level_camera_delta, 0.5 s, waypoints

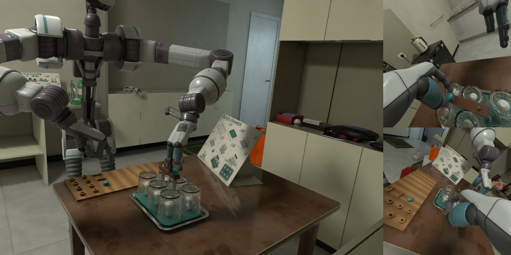R -325 378 891, 0 100 -1, 84 1 54, 0, tips 44 96 117, 40 136 150, 7 50 80. L -32 388 942, 0 100 -5, 21 5 98, 0, tips 8 -45 153, 37 -73 155, 9 -56 86. Base. Camera 572, 2 24 97, 100 -7 0

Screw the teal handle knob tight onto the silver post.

R500500500t500500500i500500500m500500500 L501501500500500500509t504508500i496491500m500500500 B500500500
